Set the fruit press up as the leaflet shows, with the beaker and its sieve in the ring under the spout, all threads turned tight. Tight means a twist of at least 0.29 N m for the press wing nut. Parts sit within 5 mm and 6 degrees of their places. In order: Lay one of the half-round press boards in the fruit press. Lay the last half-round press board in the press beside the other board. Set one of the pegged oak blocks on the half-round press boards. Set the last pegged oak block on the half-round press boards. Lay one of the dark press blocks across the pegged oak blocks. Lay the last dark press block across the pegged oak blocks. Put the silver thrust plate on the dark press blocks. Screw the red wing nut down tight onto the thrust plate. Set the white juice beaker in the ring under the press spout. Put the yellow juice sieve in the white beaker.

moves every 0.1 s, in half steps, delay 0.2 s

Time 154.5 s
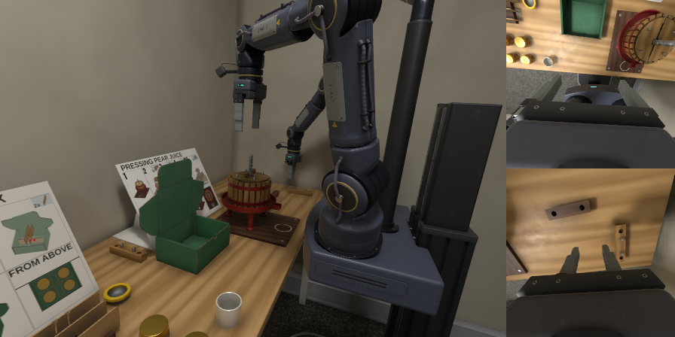C514 R560599589500600499541501591044e583484539 L498522439500600500538500593110e536462370

R538548552502492499500
R523540533
R514532517501498502500
R506516506
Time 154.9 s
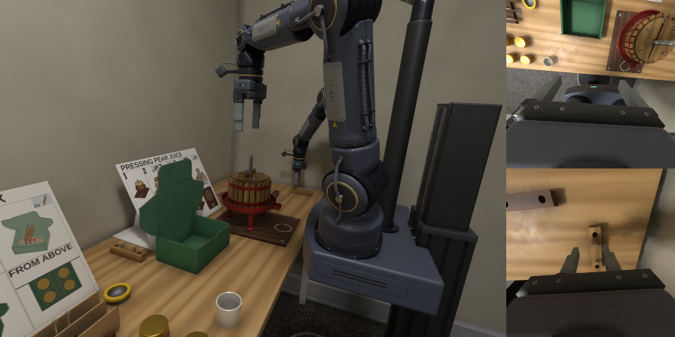C514 R569610601500600499534501594044e585496548 L498522439500600500538500593110e536462370

hold
hold
R501498497
hold
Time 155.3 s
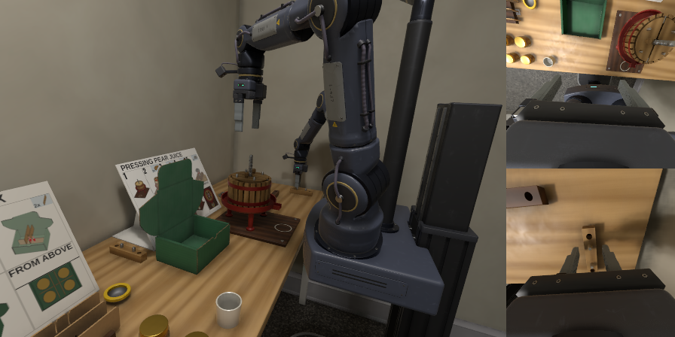C514 R570612602500600499534501594044e585497549 L498522439500600500538500593110e536462370

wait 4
R498496497
hold
hold
hold
R501518497502500499500
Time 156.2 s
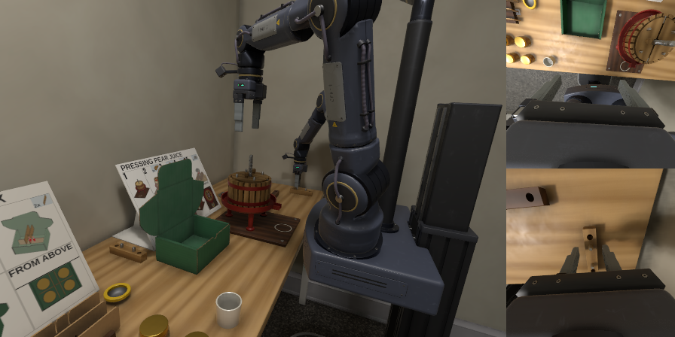C514 R569612601500600499534501594044e585497549 L498522439500600500538500593110e536462370

R500538496
R499540498
R502532499500500500460
R501518497500500500460
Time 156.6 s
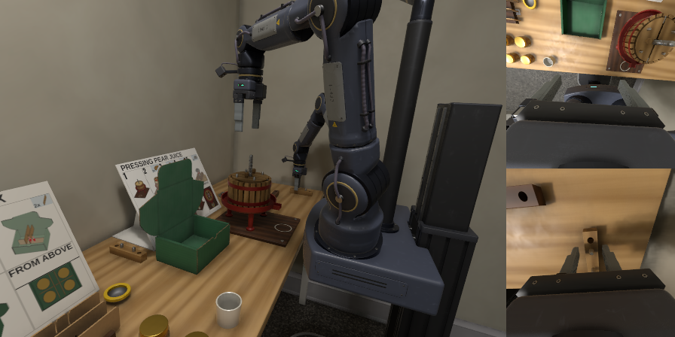C514 R569619601500600500534500594044e584501551 L498522439500600500538500593110e536462370

R501506497502500499460
R502500499503500501465
R501498497
R501498497500500500500
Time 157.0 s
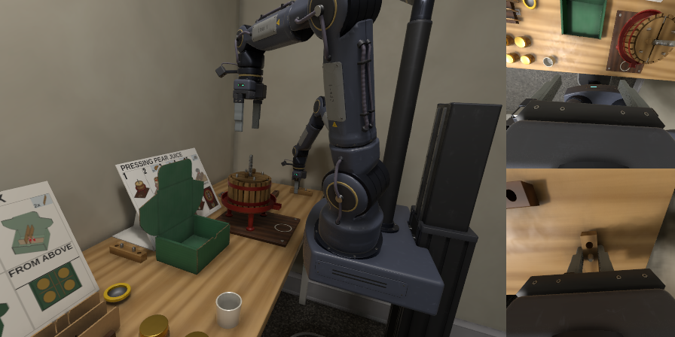C514 R569621601500600500534500594025e583503552 L498522439500600500538500593110e536462370

hold
hold
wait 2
R494482483500504500500
R485466465500510500500
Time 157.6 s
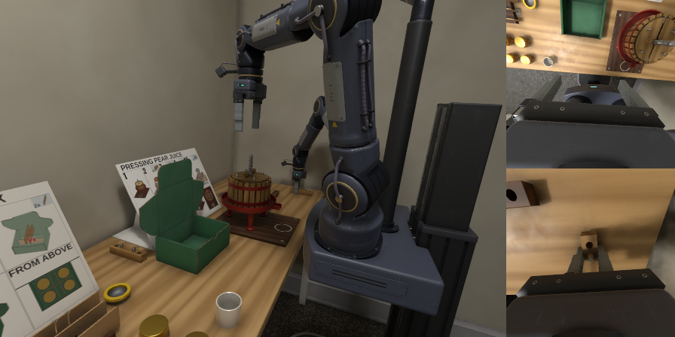C514 R569621601501600500534500594025e583503552 L498522439500600500538500593110e536462370

R473452444500520500500
R463442424500526500500
R458436413500530500500
R454436406500534500500
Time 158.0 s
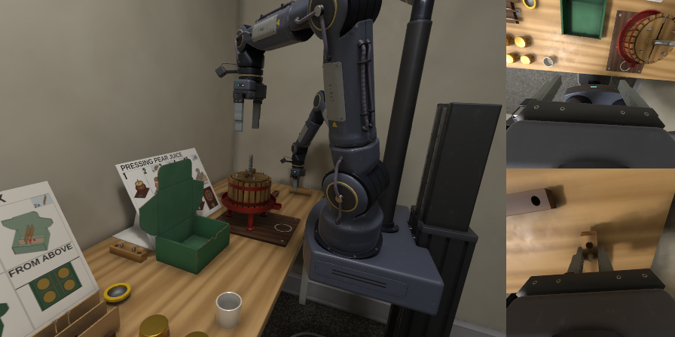C514 R564614592500600500544500590025e580491544 L498522439500600500538500593110e536462370

R453436404498536501500
R453436404498536501500
R455436403500540500500
R454436406500542500500
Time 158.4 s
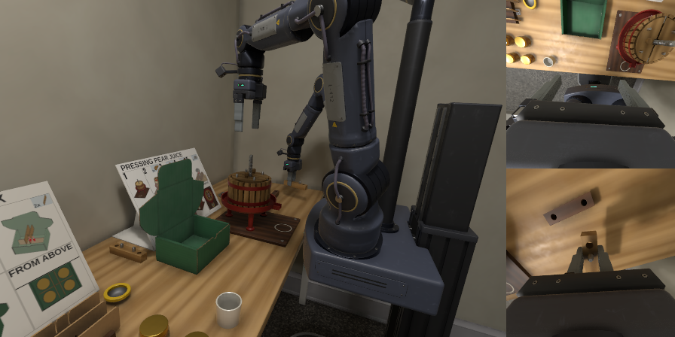C514 R554600572500600501566500575025e578477529 L498522439500600500538500593110e536462370

R453432404498548501500
R454432406497552499500
R455430408499552498500
R456430409500550500500
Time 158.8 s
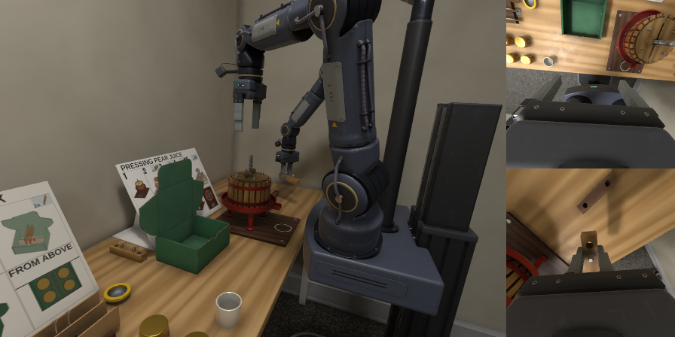C514 R543585551499600501587500549025e581467513 L498522439500600500538500593110e536462370

R455434408500550500500
R452438407498548501500
R449446409498546501500
R443452408498546501500
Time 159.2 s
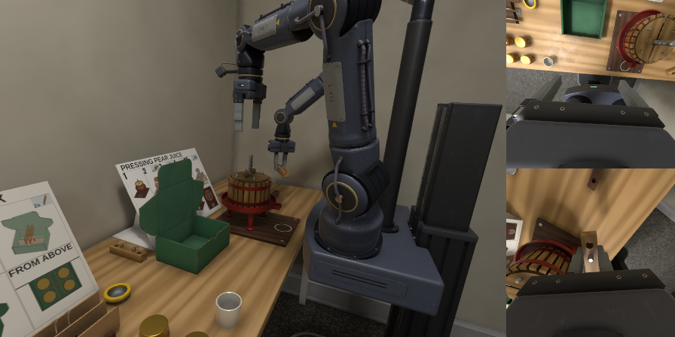C514 R532571531500600501599500513025e587462504 L498522439500600500538500593110e536462370

R445464411500544500500
R448476419500540500500
R457494433498534501500
R468512450498526501500
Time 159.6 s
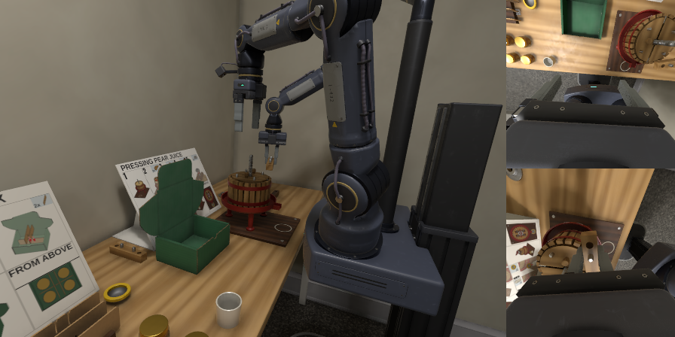C514 R520562512500600501598500479025e584461498 L498522439500600500538500593110e536462370

R479522468498516501500
R490526485500508500500
R498516494
hold
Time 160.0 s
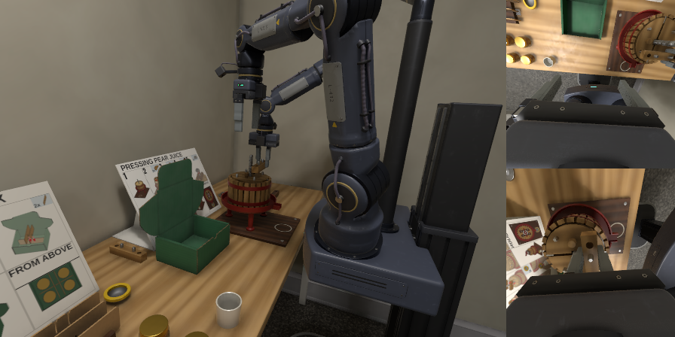C514 R513565503500600500593500463025e576461495 L498522439500600500538500593110e536462370

hold
hold
hold
hold
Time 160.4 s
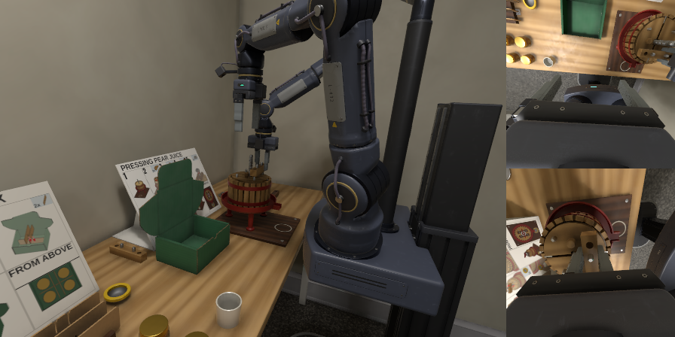C514 R513566502501600500593500462025e576462494 L498522439500600500538500593110e536462370

hold
hold
R503500501
hold
R503500501
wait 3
R501502502
R500506504
R500510504
